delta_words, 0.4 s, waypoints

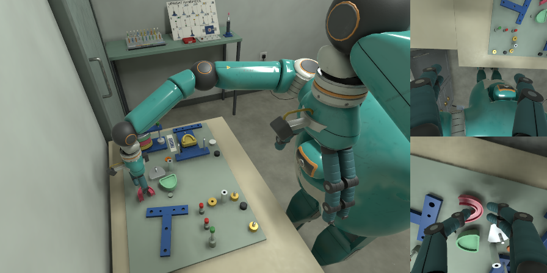R -236 662 501, 0 100 0, -55 0 83, 28, tips 0 -23 145, 12 22 147, -12 22 147. L 155 301 248, 0 100 0, -30 0 95, 126, tips 0 75 145, 12 -74 147, -12 -74 147. Base. Camera 707, -2 66 75, 100 2 0

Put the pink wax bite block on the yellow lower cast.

R right 1 down 6 tipaway 0 close 6t500501500i500500500m500499500 L away 1 tipaway 0 B500500500
